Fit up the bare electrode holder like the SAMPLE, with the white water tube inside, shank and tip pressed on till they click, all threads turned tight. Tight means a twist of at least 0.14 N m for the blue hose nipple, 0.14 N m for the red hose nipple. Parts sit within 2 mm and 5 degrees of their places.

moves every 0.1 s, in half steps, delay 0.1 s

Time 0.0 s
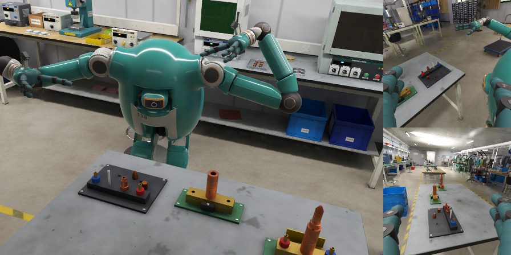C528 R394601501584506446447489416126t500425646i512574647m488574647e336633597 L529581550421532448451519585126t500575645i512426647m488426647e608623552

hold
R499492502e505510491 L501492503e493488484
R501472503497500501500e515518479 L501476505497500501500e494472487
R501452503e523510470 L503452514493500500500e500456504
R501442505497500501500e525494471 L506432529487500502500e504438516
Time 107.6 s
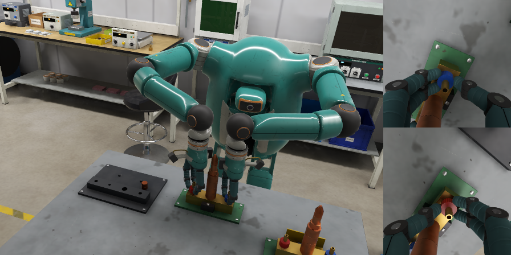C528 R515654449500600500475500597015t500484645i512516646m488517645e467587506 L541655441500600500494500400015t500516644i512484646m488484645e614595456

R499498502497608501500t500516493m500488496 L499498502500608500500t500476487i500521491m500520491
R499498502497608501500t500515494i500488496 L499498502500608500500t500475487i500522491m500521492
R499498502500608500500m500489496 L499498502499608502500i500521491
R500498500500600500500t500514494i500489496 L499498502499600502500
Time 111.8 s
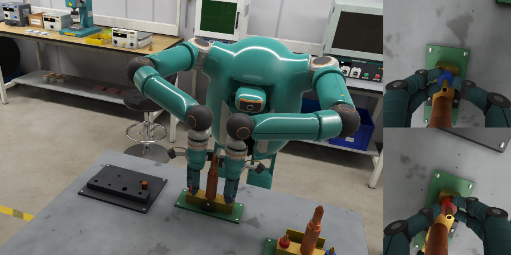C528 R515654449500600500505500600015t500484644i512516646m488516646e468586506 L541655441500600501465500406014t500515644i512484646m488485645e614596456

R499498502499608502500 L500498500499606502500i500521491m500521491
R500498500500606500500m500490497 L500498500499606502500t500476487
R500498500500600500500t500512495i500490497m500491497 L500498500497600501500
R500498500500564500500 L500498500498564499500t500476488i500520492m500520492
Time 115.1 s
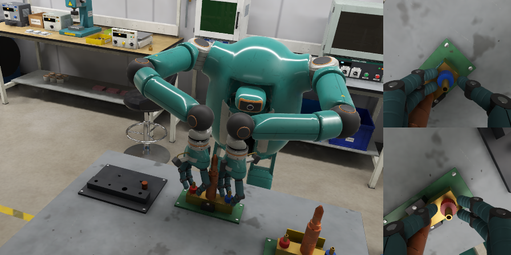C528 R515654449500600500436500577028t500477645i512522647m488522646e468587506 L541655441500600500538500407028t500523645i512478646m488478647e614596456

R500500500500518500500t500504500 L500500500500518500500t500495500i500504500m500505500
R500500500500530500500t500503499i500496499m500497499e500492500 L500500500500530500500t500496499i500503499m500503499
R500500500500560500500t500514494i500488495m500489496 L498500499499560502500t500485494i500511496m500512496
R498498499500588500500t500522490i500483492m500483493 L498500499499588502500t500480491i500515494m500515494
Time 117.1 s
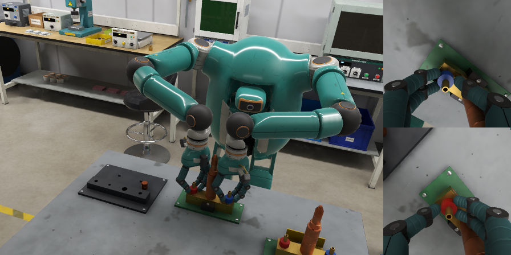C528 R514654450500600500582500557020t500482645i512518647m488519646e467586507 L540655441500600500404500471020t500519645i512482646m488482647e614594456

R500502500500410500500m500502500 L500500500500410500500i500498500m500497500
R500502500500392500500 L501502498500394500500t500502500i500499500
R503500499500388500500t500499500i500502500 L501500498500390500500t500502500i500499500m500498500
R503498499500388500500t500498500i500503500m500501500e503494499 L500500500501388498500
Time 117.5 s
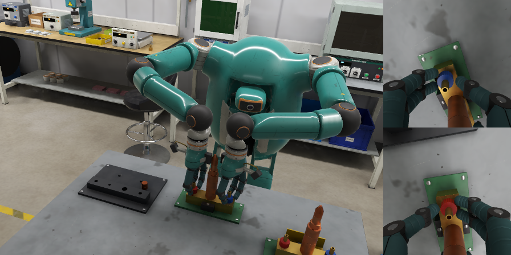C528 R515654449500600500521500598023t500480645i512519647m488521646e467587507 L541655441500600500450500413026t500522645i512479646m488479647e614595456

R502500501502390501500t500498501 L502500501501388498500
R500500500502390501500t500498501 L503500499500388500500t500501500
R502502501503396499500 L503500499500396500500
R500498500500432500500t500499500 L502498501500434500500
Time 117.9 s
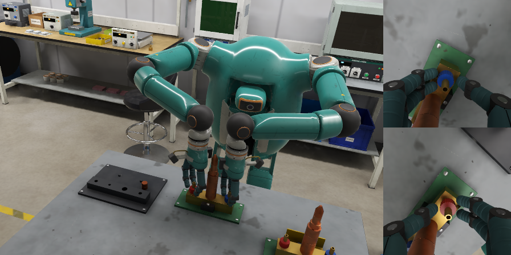C528 R515654450500600500453500588027t500477645i512522647m488522646e468586506 L541655441500600500519500402028t500523645i512478646m488478647e614595456

hold
R500500500 L500500500500496500500
hold
hold
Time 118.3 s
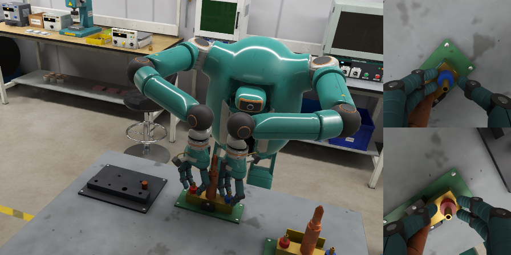C528 R515654450499600500436500577028t500477645i512522647m488522646e468586507 L541655441500600500538500408028t500523645i512478646m488478647e614596456

hold
R500500500500504500500t500505500i500495500m500496500 L500500500500504500500t500495500i500504500m500505500
R500500500500508500500 L500500500500510500500
R500500500500516500500i500495500 L500500500500518500500i500504500m500505500
R500500500500530500500t500504499i500497499 L500500500500528500500t500496499i500503499m500504499
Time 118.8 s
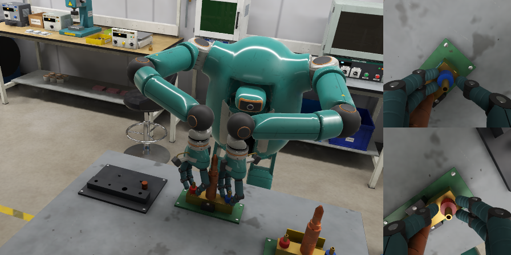C528 R515654450499600500438500579022t500480645i512519647m488519646e468586506 L541655441500600500535500406022t500520645i512481646m488481647e614596456

R498500499500560500500t500515494i500488496m500489496 L498500499500558500500t500485494i500511496m500512496
R498500499498590499500t500525488i500481492m500481493 L498500499500590500500t500476488i500519492m500519492
R497498501498604499500t500522489i500483493m500482493 L497498501500604500500t500479489i500517493
R497498501500606500500t500521490 L499498502499608502500t500484493i500514495m500514494
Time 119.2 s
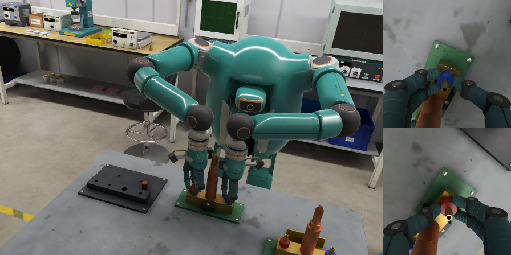C528 R515655449500600500475500597015t500484644i512515646m488517646e468587507 L541655441500600500494500400015t500516644i512483646m488484646e614595456

R497498501500608500500t500519491i500485494m500484494 L499498502499608502500t500485494i500513496m500513495
R499498502499608502500t500518492i500486495m500485495e500490500 L499498502499608502500i500512496
R499498502499608502500t500517492i500487495m500486495 L499498502500606500500t500483492i500514495m500514494
R500498500500600500500t500517493 L500498500499600502500t500486494i500511496m500512496
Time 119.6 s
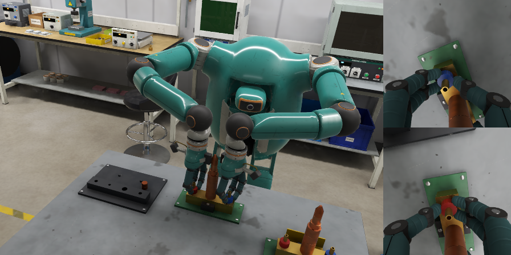C528 R515655450500600500552500586015t500484644i512515646m488517646e467586507 L540655441500600500425500434015t500516644i512484646m488484646e614594456

R500498500498562499500t500516493i500488495m500487495 L500498500499564502500t500487495m500511496
R500498500498524499500t500515494i500488496 Li500510497
hold
Ri500489496m500488496 Lt500488495i500509497m500510496
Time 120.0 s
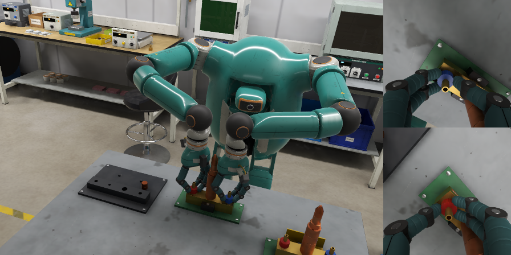C528 R514655450500600500585500552015t500484645i512515646m488517646e467586507 L540655442500600500403500476015t500516645i512484646m488484646e614594456

Rt500511496i500491497m500491497 Lt500490496i500508497m500508497
R500498500500496500500t500504499i500497499m500497499 L501498498500498500500t500497499i500503499m500503499
R501498498500494500500t500499500i500501500m500501500 L501498498500494500500t500501500i500499500m500499500
R501498498500492500500t500498500i500502500m500502500 L501498498500490500500t500502500i500498500m500498500
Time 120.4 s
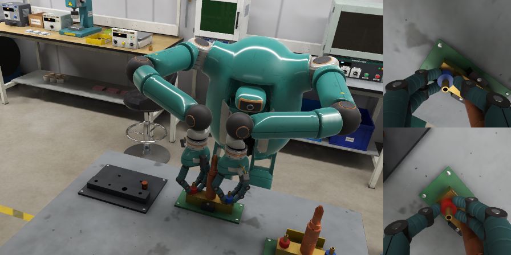C528 R514654450500600500585500553017t500483645i512516646m488517646e467586507 L540655442500600500403500475017t500517645i512483646m488483646e614594456

R501500498500482500500t500497500i500503500m500503500 L501500498500482500500t500503500i500497500m500497500
R501500498500446500500t500497500i500503500m500503500 L500500500501448498500t500503500i500497500m500497500
R500502500502410501500 L500502500501410498500
R500502500502394501500m500501500 L500502500500392500500
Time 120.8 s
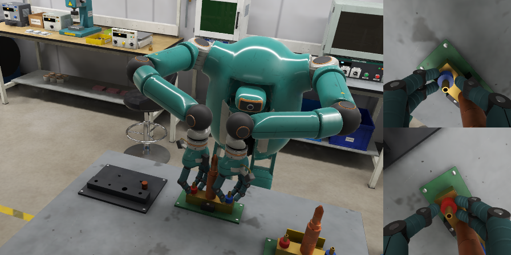C528 R515654449500600500566500575023t500480645i512520647m488521646e467586507 L540655441500600500414500449023t500520645i512480646m488480647e614594456

R502500501500390500500t500499500i500501500 L501500498500390500500t500502500i500499500m500499500
R503498499500388500500t500498500i500502500 L501498498501388498500i500499500m500499500
R500500500500386500500m500501500 L502500501501388498500i500499500m500499500
R502500501500388500500 L502500501500388500500
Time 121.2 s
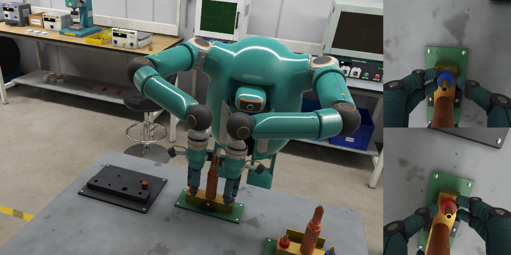C528 R515654449500600500491500600026t500478645i512521647m488521646e467586507 L541655441500600500479500402026t500522645i512479646m488479647e614595456

R502500501500396500500t500499500 L503500499500396500500t500501500i500499500
R500498500500434500500 L503500499500434500500
R500500500500476500500 L500500500500476500500
R500500500500496500500
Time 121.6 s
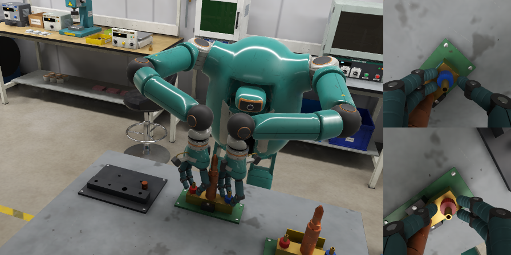C528 R515654450500600500436500577028t500477645i512522647m488522646e467587507 L541655441500600500537500407028t500523645i512478646m488478647e614596456

hold
Rt500504500i500495500m500496500 Lt500497500i500504500m500504500
R500500500500504500500t500505500m500495500 L500500500500504500500t500496500m500505500
R500500500500510500500i500495500 L500500500500508500500t500496500i500504500m500505500
R500500500500518500500t500505500i500495500m500495500 L500500500500516500500t500496500i500504500m500505500
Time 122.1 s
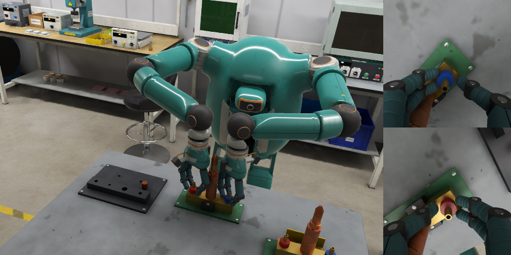C528 R515654450500600500436500577023t500480645i512519647m488520646e467587507 L541655441500600500537500407024t500521645i512480646m488481647e614596456

R500500500500530500500t500508497i500494498m500494498 L500500500500530500500t500496500i500505500
R498500499500560500500t500524488i500482492m500482492 L500500500500560500500t500497499i500503499m500504499
R498500499500588500500t500535477i500472485m500472485 L498500499500590500500t500484493i500513495m500513494
R498498499500604500500t500532480i500475487m500475487e500490500 L498500499500604500500t500473485i500522490m500522489
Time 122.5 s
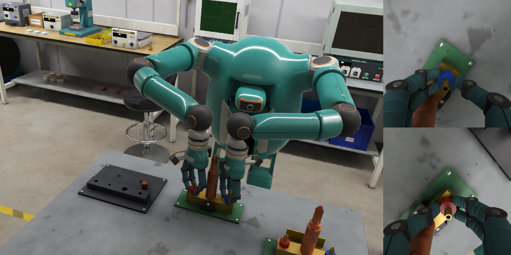C528 R515655450500600500458500591016t500483645i512515646m488516646e467587507 L541655441500600500512500401018t500518645i512482647m488484647e614595456

R497496501499608502500t500532481i500475488m500474488 L498498499499606502500t500472484i500523489m500523488
R497496501499606502500t500533480i500473487m500473487 L500498500499606502500t500474487i500521491m500522491
R497496501500606500500t500534479i500472486m500472486 L500496500499608502500t500476488i500520492m500521491
R497496501498608499500 L499496502497608501500t500472485i500523490m500524489
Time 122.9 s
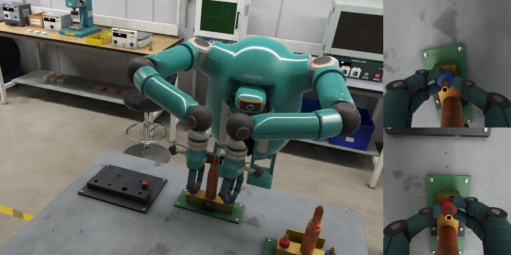C528 R515655449500600500533500594014t500484644i512515646m488516645e468586506 L540655441500600501440500420014t500516644i512484646m488485646e614594456

R499496502497600501500 L500496500499600502500t500469482i500526488m500527487
R499496502499564502500t500533480i500473487m500473487 L500496500500562500500t500468481i500526487m500527486
R500496500 L500496500500524500500t500472484i500523489m500524488
R500496500500504500500 Lt500470482i500525488m500526487
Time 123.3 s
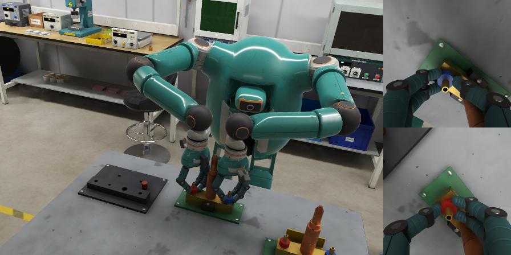C528 R514655450500600500585500552013t500485644i512515646m488516645e467586507 L540655442501600500403501476014t500516644i512484646m488486646e613594456

L501496498499500502500t500470483
Rt500532481 Lm500525488
Rt500525487i500479491m500479491 Lt500477488i500519492m500520491
R500496500500496500500t500509497i500493498m500493498 L499496497500496500500t500492497i500507498m500507498
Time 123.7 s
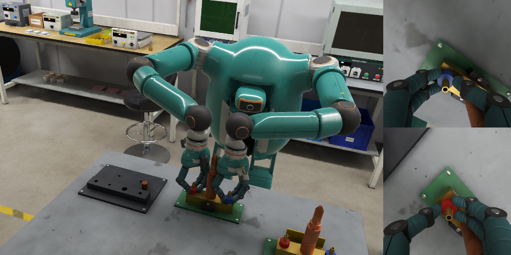C528 R514655450500600500585500552013t500485644i512515646m488516645e467586507 L540655442500600500403500476014t500516644i512484646m488486646e614594456

R500496500500494500500t500499500i500501500m500501500 L499496497500492500500t500501500i500499500m500499500
R500498500500492500500t500498500i500502500m500502500 L499498497500490500500t500502500i500498500m500498500
R500498500500482500500t500497499i500503499m500503499 L501498498500482500500t500503500i500497500m500497500
R501500498500446500500 L501500498500448500500m500498499
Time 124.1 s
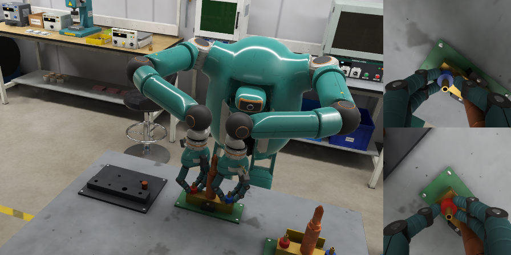C528 R514654450500600500583500557019t500482645i512518647m488518646e467586507 L540655441500600500404500471019t500518644i512482646m488482647e613593456

R501502498500410500500 L501502498500410500500t500502500i500498500
R502502501500392500500i500501500m500501500 L500502500500392500500
R502500501500388500500 L500500500501388498500
R500500500502388501500t500499501i500502501 L503498499501388498500
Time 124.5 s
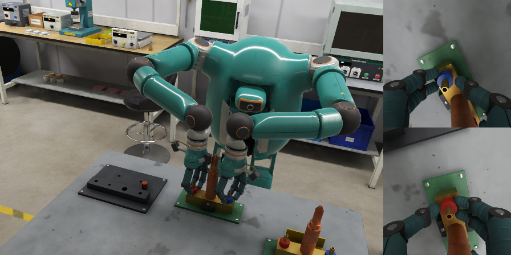C528 R515654449500600500541500591022t500480644i512519646m488520645e467586507 L540655441500600500433500426023t500520644i512480646m488480646e614594456

R503500499502388501500t500498501m500501501 L502500501500388500500m500498500e502512501
R503500499500388500500t500498501i500502500m500502501 L503500499500388500500t500501501i500499500
R502498501500396500500t500498501i500502500 L502500501501396498500t500502501
R500498500500434500500 L500498500501434498500t500502501i500499500
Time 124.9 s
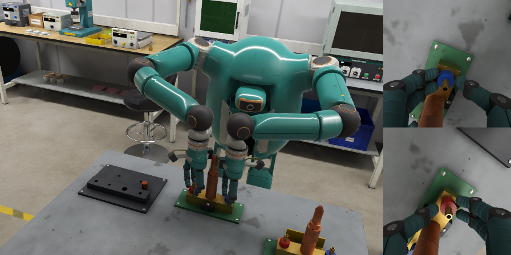C528 R515654449500600500461500592025t500479645i512521646m488521646e468587506 L541655441500600500509500400024t500521645i512480646m488479646e614596456

R500498500 L500498500500476500500t500502500i500499500
Rt500499500 Li500499500
R500500500 Lt500501500
Rt500504500i500497500m500497500 Lt500496500i500504500m500503500
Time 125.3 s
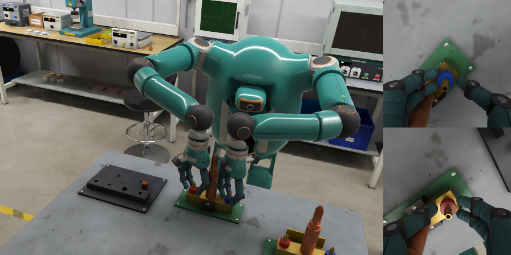C528 R515654450500600500436500577027t500477645i512522646m488521646e468587507 L541655441500600500538500407027t500523645i512478646m488479646e614596456

R500500500500504500500i500496500m500496500 L500500500500504500500i500505500m500504500
R500500500500508500500t500504500i500496500m500496500 L500500500500508500500t500495500
R500500500500516500500t500505500i500496500m500496500 L500500500500516500500t500496500i500505500m500504500
R500498500500530500500t500500501i500496500m500496500 L498500499500530500500t500496500i500500499m500504500
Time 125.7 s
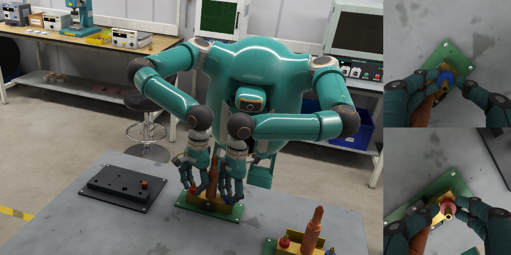C528 R515654450500600500438500578021t500481645i512519646m488518646e468587507 L541655441500600500535500406021t500519645i512482647m488482646e614596456

R498498499500560500500t500508497i500495498m500495498 L498500499500560500500t500492497i500507497m500505498
R498500499498590499500t500524488i500483493m500482493 L498500499499590502500t500477488i500519492m500517493
R498500499497604501500t500536477i500474487m500472486e497492501 L497500501499604502500t500465478i500530486m500527487
R498498499499608502500t500533479i500476488m500474487 L499498502499606502500t500467479m500526487
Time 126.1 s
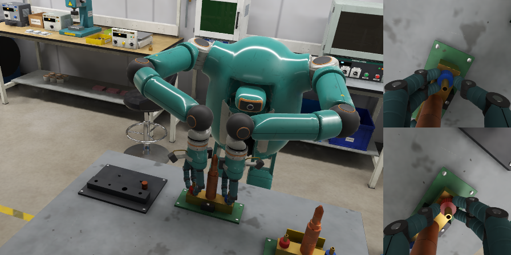C528 R515655450500600500475500597016t500483645i512515646m488516646e467587507 L541655441500600501494501400015t500516645i512483646m488484646e614596456

R497498501500608500500t500532480i500476488m500473487 L499496502499606502500m500526487
R499496502500606500500t500532481i500476489 L499496502499608502500m500525488
R499496502500608500500i500475488 L499496502497608501500t500468480i500527487
R499496502497602501500t500533480m500472486 L500496500497600501500
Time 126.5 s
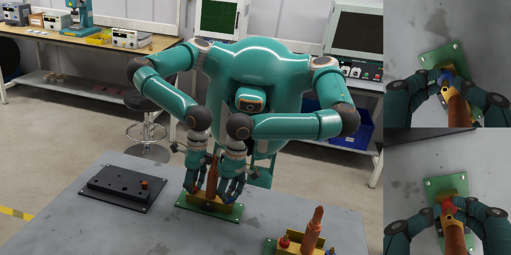C528 R515655450500600500551500586013t500485644i512514645m488516646e467586507 L540655441500600501425500434013t500515644i512484646m488485645e614595456

R503500499500464500500t500532481i500478490m500470485 L500500500500464500500
R506500494i500482491m500467484 L502500497t500469481i500530486m500522489
Ri500486493m500467483
hold
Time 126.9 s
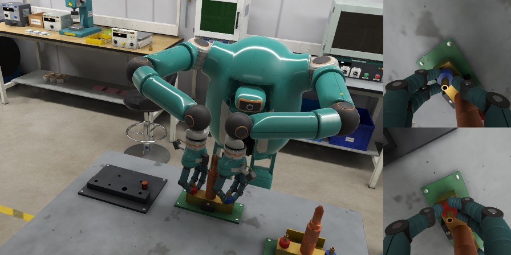C528 R513655450500600501559500581010t500486644i512508643m488519646e467586507 L540655442500600500420500440013t500515644i512483646m488487645e613595456

hold
Rt500528484i500489495m500472487 L505500496502508501500
Rt500526486i500491496m500473488 L506498494501520503500t500470482i500529486m500521490
Rt500524487i500492497m500474489 L506498494499550502500t500470483m500520490
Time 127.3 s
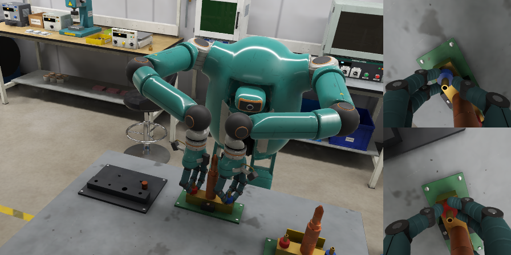C528 R513655450500600501556499583010t500486644i512508644m488519646e467586507 L540655442500600501421500439013t500515644i512483646m488487645e613595456

Rt500523488i500493497m500472488 L506498494499574502500t500471483
L506498494500556500500i500528487m500519491
Rt500522489i500494498m500473488 L506498494498524499500
R501500498500500500500 L502500497500492500500
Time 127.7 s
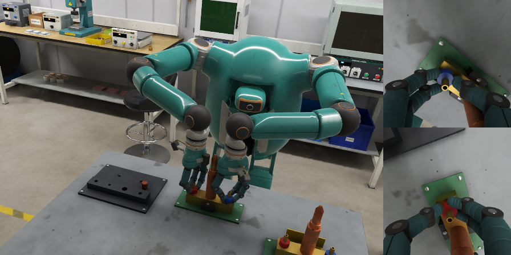C528 R513654450500600501556499583011t500486644i512509644m488519647e467586507 L540655442500600502404500473013t500515644i512482646m488488645e614594456

L502500497
hold
hold
hold
Rt500514494i500496499m500483494 L503500495497496501500t500482492i500519493m500510496
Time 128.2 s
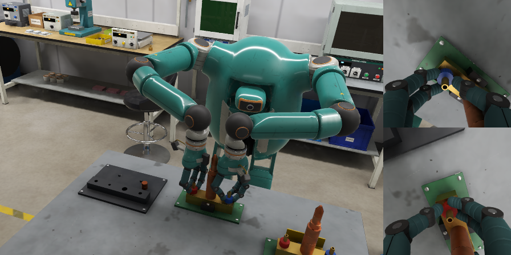C528 R513654450500600501556499583011t500486644i512509644m488519647e467586507 L540655442500600501405500469012t500515644i512482646m488489645e613594456

R504498498t500502499i500499500m500497499 L504500493497494501500t500497499i500503499m500502499
R503496499t500499500i500501500m500501500 L504500493497492501500t500501500i500499500m500499500
R501492498500496500500t500498500i500503500m500502500 L505500491498482499500t500502500i500498500m500498500
R501474498500488500500t500497500i500504500m500503500 L505500491500448500500t500503500i500497500m500497500
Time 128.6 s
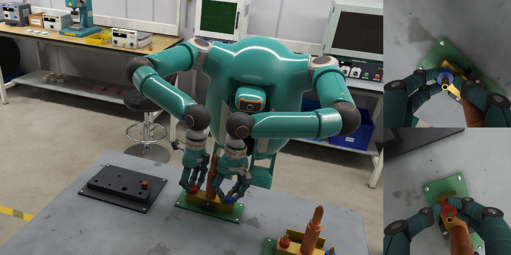C528 R513654450500600501556499583014t500484645i512510645m488521647e467586507 L540655442499600500407499464017t500517644i512480647m488486646e614594456

R498454499498482499500t500494500i500510501m500505500 L504500493500414500500i500497500
R489448507493482500500t500490501i500514502m500507500 L503502495501396498500t500502499i500498500m500500499
R477452514484484500500t500491501i500513502m500504500 L502502497501394498500
R467458520474490496500i500509501 L501500498500394500500t500500499
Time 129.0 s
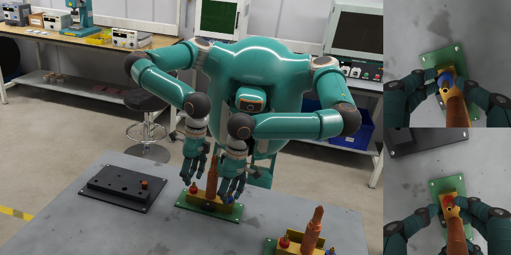C528 R511644451500600495544505589033t500475645i512522646m488527647e462581511 L541655441500600500454500411024t500520644i512478647m488481646e614595456

R459464524468498495500t500497500 L500500500500394500500t500499500m500504498
R457466528464500494500t500498500 L501500498501392498500
R457468528464500494500 L501500498501400498500m500504498
R457466528464500494500i500501500 L503500499500436500500m500504498
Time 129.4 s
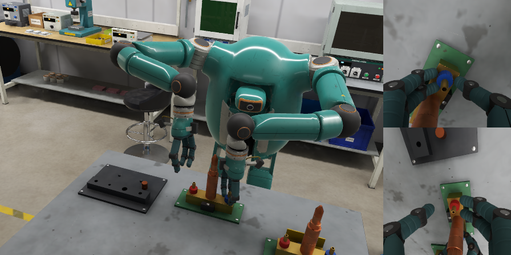C528 R504637455504596472544523587038t500472645i512527646m488527647e451578523 L541655441500600500520500402022t500519644i512478647m488481645e614596456

R458468526464500494500 L503500499500476500500m500505499
R458468526464500494500
R460470527465500495500 Lm500505499
R468474522473500495500
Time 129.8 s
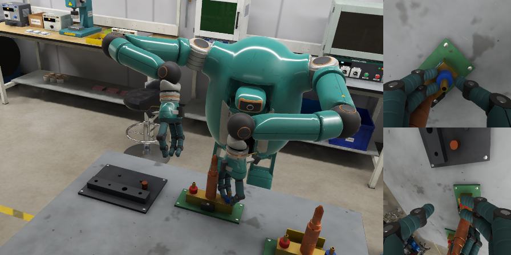C528 R494629461507585448545544577038t500472645i512527647m488527647e440576543 L541655441500600500538500408022t500519644i512478647m488482645e614596456

R477480514479498496500
R487490506
Lm500505498
Lm500506498
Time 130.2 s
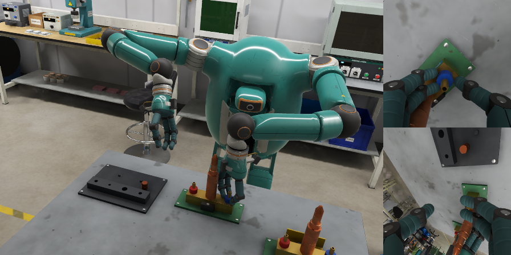C528 R490626463509577437546553572039t500472645i512527647m488527647e436574556 L541655441500600500538500408022t500519644i512478647m488482645e614596456

hold
Lt500500502i500504500m500499501
L501500498500504500500t500499502i500505500m500497502
L501500498500508500500t500498501i500505500
L500500500500516500500t500501500i500501500m500499501
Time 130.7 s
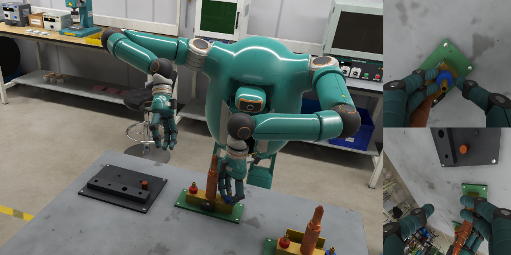C528 R490626463509578438546552572039t500472645i512527647m488527647e436574556 L541655441500600500537500407022t500519645i512480647m488481646e614596456

L500500500500530500500t500490496i500509497m500509497
L498500499500560500500t500476488i500520492m500520492
L498500499499590502500t500465478i500530485m500530485
L497500501499604502500t500465476i500531484m500531484
